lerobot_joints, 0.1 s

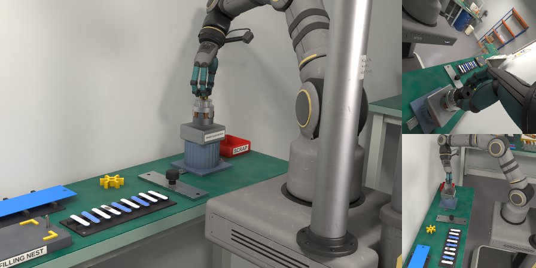R joints 30 36 14 71 21 97 -130, 466 -82 989, 0 1 -100, -35 94 0, 28, tips 14 17 104, 21 58 105, 5 59 105. Torso joints 520. Base. Camera -483 821 1264, 70 -66 -28, -68 -73 3
{"j1.pos": 30.3, "j2.pos": 36.4, "j3.pos": 13.8, "j4.pos": 70.9, "j5.pos": 20.8, "j6.pos": 97.1, "j7.pos": -129.9, "grip.pos": 35, "thumb_x.pos": 13.8, "thumb_y.pos": 17.4, "thumb_z.pos": 104.4, "index_x.pos": 20.7, "index_y.pos": 57.7, "index_z.pos": 105.1, "middle_x.pos": 4.7, "middle_y.pos": 59.0, "middle_z.pos": 104.9, "t1.pos": 519.6, "forward.pos": 0.0, "left.pos": 0.0, "turn_left.pos": 0.0}

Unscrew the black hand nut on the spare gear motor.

{"j1.pos": 31.0, "j2.pos": 34.0, "j3.pos": 13.0, "j4.pos": 74.3, "j5.pos": 23.1, "j6.pos": 93.3, "j7.pos": -125.2, "grip.pos": 38, "thumb_x.pos": 13.7, "thumb_y.pos": 16.3, "thumb_z.pos": 104.4, "index_x.pos": 20.6, "index_y.pos": 60.2, "index_z.pos": 105.1, "middle_x.pos": 4.7, "middle_y.pos": 61.5, "middle_z.pos": 104.9, "t1.pos": 519.6, "forward.pos": 0.0, "left.pos": 0.0, "turn_left.pos": 0.0}
